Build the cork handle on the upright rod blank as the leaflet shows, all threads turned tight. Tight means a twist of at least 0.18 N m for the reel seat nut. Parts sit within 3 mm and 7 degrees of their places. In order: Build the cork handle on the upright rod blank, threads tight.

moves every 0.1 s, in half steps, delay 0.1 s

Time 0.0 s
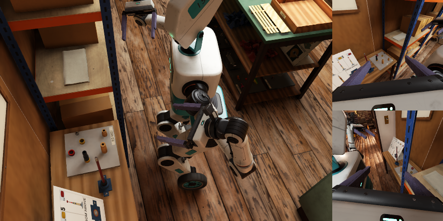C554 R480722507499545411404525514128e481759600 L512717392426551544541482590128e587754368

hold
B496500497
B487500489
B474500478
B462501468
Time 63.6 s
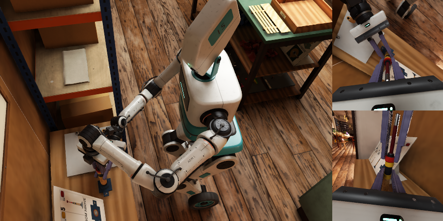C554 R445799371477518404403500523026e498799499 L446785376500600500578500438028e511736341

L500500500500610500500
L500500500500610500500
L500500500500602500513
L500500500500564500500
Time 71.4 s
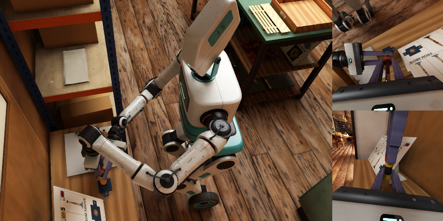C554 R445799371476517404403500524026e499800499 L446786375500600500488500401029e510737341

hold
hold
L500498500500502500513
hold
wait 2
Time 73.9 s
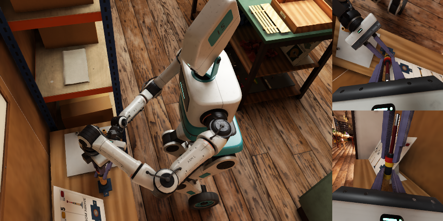C554 R445799371477517404403500524026e499799499 L446785376500600500570500428028e510736341

L500500500500520500500
hold
hold
R500500500500498500526 L500500500500504500524
hold
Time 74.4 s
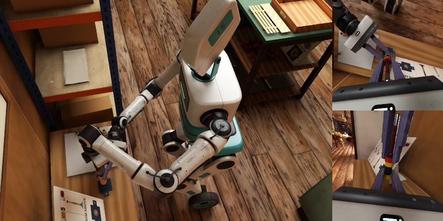C554 R445799371476517404403500524026e499800499 L446785376500600500562500422028e510736341

hold
hold
hold
hold
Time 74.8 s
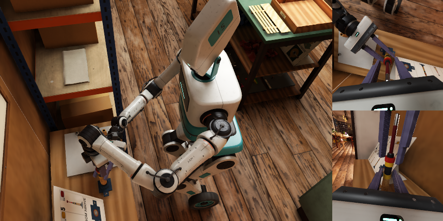C554 R445799371476517404403500524047e499800499 L446785376500600500561500421052e510736341

R501500504 L500500500500492500500
R505496524 L500500500500458500500
R512492548 L500500500500422500500
R521488574 L500500500500404500500
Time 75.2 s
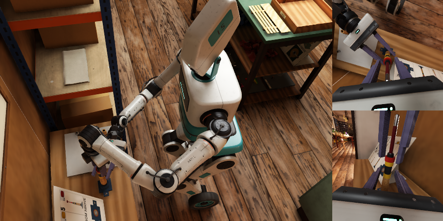C554 R445799373477517404403500524052e499800501 L446785375500600500571500430052e510736341

R530488590500502500500 L500500500500400500500
R541490597498506500500 L500500500500400500500
R551494595496508501500 L502500500500400500500
R556500592496510501500 L502500500500400500500
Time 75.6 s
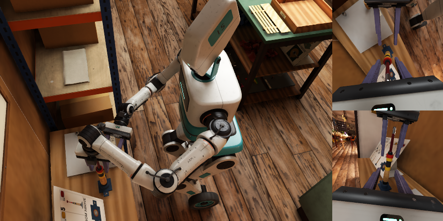C554 R451796392474517405404500526052e506807517 L446785376500600500600500497052e510736341

R558502592496512501500 L500500500500400500500
R558500592496512501500 L500502500500400500500e502494498
R558500590496512501500 L500500500500400500500
R558502590496512501500 L500500500500400500500
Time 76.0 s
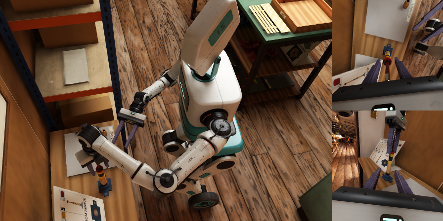C554 R465796415464514408407500536052e530814538 L446786375500600500568500573052e510735341

R558502590496514501500 L500500500500400500500
R555500587496512501500 L500500500500400500500
R552500583496512501500 L502498500500408502500
R539500564498510502500 L520490504500442502500
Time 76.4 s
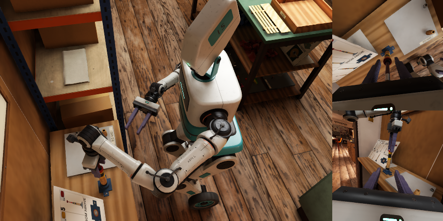C554 R476796432457512411410500544052e547811551 L446785375500600500508500600052e510736341

R526500540498506502500 L541480511500480500496
R512500521 L558476527500500502500
L558482545499506504500
L528504567500512508500
